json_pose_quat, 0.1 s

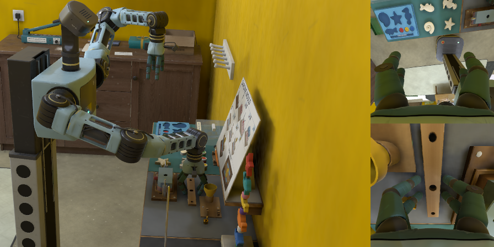R 529 -22 14, 0 0 -100, -99 -14 0, 39, tips 18 -28 131, 19 27 131, -19 27 131, -19 -28 131. L 316 292 371, 0 0 -100, 0 -100 0, 112, tips 19 66 131, 19 -66 131, -19 -66 131, -19 66 131. Base. Camera 639 -1681 1011, -8 91 -40, 99 12 6
{"right": {"position": [0.529, -0.022, 0.014], "rotation": [0.002, -0.755, 0.656, 0.000], "gripper": 0.039, "thumb": [0.018, -0.028, 0.131], "index": [0.019, 0.027, 0.131], "middle": [-0.019, 0.027, 0.131], "ring": [-0.019, -0.028, 0.131]}, "left": {"position": [0.316, 0.292, 0.371], "rotation": [0.001, 1.000, 0.000, -0.001], "gripper": 0.112, "thumb": [0.019, 0.066, 0.131], "index": [0.019, -0.066, 0.131], "middle": [-0.019, -0.066, 0.131], "ring": [-0.019, 0.066, 0.131]}, "base": [0.000, 0.000, 0.000]}

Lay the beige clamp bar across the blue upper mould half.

{"right": {"position": [0.528, -0.022, 0.012], "gripper": 0.032, "thumb": [0.018, -0.024, 0.131], "index": [0.019, 0.023, 0.131], "middle": [-0.019, 0.023, 0.131], "ring": [-0.019, -0.023, 0.131]}}
